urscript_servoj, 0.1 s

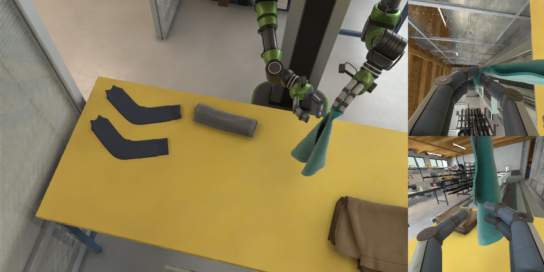R joints -18 -13 91 100 -49 -15, 520 25 1090, 90 43 0, 43 -90 0, 26, tips 0 -22 145, 12 20 147, -12 21 147. L joints -7 8 127 16 -92 -17, 626 68 1327, 86 -50 -9, -7 5 -100, 0, tips 0 8 146, 12 -3 147, -12 -3 147. Torso joints 828. Base. Camera 1324 -147 2328, -45 -14 -88, -23 97 -3
servoj([-0.3097, -0.2254, 1.5938, 1.7496, -0.8549, -0.2672]) # right
rq_move(203) # right
set_thumb([0.000, -0.022, 0.145]) # right
set_index([0.012, 0.020, 0.147]) # right
set_middle([-0.012, 0.021, 0.147]) # right
servoj([-0.1226, 0.1376, 2.2118, 0.2786, -1.6034, -0.2888]) # left
rq_move(255) # left
set_thumb([0.000, 0.008, 0.146]) # left
set_index([0.012, -0.003, 0.147]) # left
set_middle([-0.012, -0.003, 0.147]) # left
set_torso([0.828])
set_base([0.000, 0.000, 0.0000])

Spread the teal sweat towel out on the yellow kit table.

servoj([-0.3345, -0.1608, 1.5532, 1.7352, -0.8281, -0.2390]) # right
set_index([0.012, 0.020, 0.146]) # right
servoj([-0.1222, 0.1378, 2.2115, 0.2795, -1.6032, -0.2888]) # left
set_thumb([0.000, -0.015, 0.133]) # left
set_index([0.012, 0.014, 0.138]) # left
set_middle([-0.012, 0.015, 0.138]) # left
